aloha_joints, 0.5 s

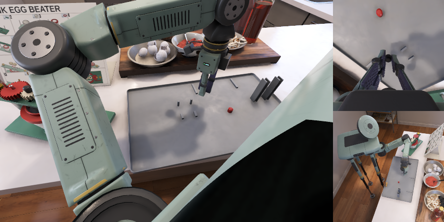R joints 4 114 74 107 62 96 -135, 420 -390 84, 0 -1 -100, -33 95 -1, 15. Torso joints 613. Base. Head -40 50. Camera 215 -49 422, 49 -41 -77, -64 -76 0
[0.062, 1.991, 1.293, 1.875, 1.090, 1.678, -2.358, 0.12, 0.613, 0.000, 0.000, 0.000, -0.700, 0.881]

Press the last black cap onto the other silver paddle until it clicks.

[-0.324, 1.933, 1.086, 1.999, 1.023, 1.823, -2.169, 0.00, 0.613, 0.000, 0.000, 0.000, -0.699, 0.881]
